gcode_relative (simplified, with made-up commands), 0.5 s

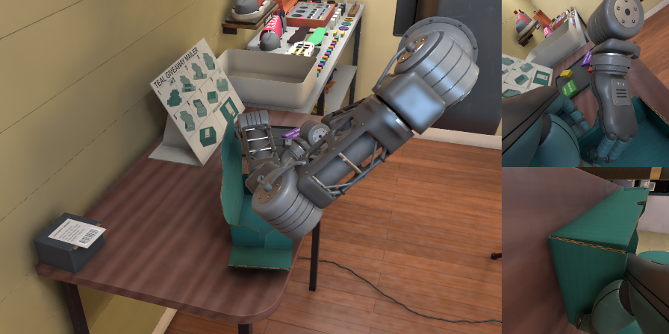R 449 -106 869, 83 2 -56, -15 97 -18, 5, tips 15 38 123, 21 59 124, 4 57 124, -13 56 121. L 429 -64 951, 7 0 -100, -19 98 -1, 46, tips 15 -17 125, 20 -79 126, 4 -77 125, -13 -77 122. Base. Camera 71 1099 1741, 26 -80 -54, -95 -30 -2

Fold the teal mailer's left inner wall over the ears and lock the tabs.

T1 G91 G1 X-1.8 Y-7.4 Z0.4 A0.2 B0.4 C-5.8 S0.0
T1 M100 (thumb) -0.1 -1.0 0.7
T1 M100 (middle) -0.3 -1.3 0.5
T1 M100 (ring) 1.0 -1.3 -0.9
T2 G91 G1 X-22.3 Y97.2 Z4.5 A-4.0 B-0.9 C-4.4 S32.6
T2 M100 (thumb) -0.4 -1.9 -0.1
T2 M100 (index) 0.7 6.7 -0.4
T2 M100 (middle) 0.0 0.8 0.0
T2 M100 (ring) 0.0 1.0 0.0
